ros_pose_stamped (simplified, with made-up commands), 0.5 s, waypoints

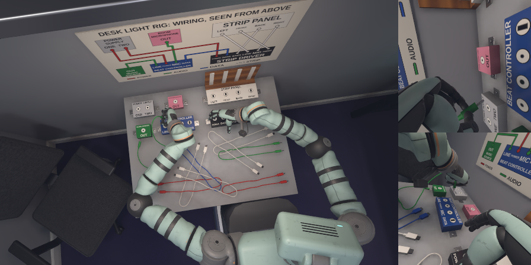R 552 137 119, -30 30 -91, 71 71 0, 81, tips 13 -10 103, 18 89 104, 3 90 105. L 624 380 110, 19 71 -68, -97 26 -1, 0, tips 16 -29 90, 16 -46 92, 5 -38 53. Base. Camera 355 237 1150, 17 -1 -99, -14 -99 -2
right_pose: {position: {x: 0.5517, y: 0.1370, z: 0.1192}, orientation: {x: -0.373, y: -0.902, z: -0.083, w: 0.201}}
right_gripper: {position: 0.0806}
right_thumb: {thumb_x: 0.0126, thumb_y: -0.0104, thumb_z: 0.1033}
right_index: {index_x: 0.0178, index_y: 0.0890, index_z: 0.1043}
right_middle: {middle_x: 0.0034, middle_y: 0.0897, middle_z: 0.1053}
left_pose: {position: {x: 0.6239, y: 0.3800, z: 0.1105}, orientation: {x: -0.559, y: 0.725, z: 0.243, w: 0.321}}
left_gripper: {position: 0.0003}
left_thumb: {thumb_x: 0.0160, thumb_y: -0.0288, thumb_z: 0.0901}
left_index: {index_x: 0.0155, index_y: -0.0458, index_z: 0.0920}
left_middle: {middle_x: 0.0053, middle_y: -0.0376, middle_z: 0.0531}
base: {forward: 0.0000, left: 0.0000, turn_left: 0.000}

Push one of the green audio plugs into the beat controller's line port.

right_pose: {position: {x: 0.5516, y: 0.1368, z: 0.1193}, orientation: {x: -0.373, y: -0.902, z: -0.082, w: 0.201}}
right_thumb: {thumb_x: 0.0126, thumb_y: -0.0103, thumb_z: 0.1033}
left_pose: {position: {x: 0.6055, y: 0.3850, z: 0.0831}, orientation: {x: -0.443, y: 0.747, z: 0.250, w: 0.427}}
left_gripper: {position: 0.0004}
left_thumb: {thumb_x: 0.0176, thumb_y: -0.0452, thumb_z: 0.0804}
left_index: {index_x: 0.0194, index_y: -0.0303, index_z: 0.0807}
left_middle: {middle_x: 0.0053, middle_y: -0.0374, middle_z: 0.0533}
base: {forward: 0.0001, left: -0.0001, turn_left: 0.000}
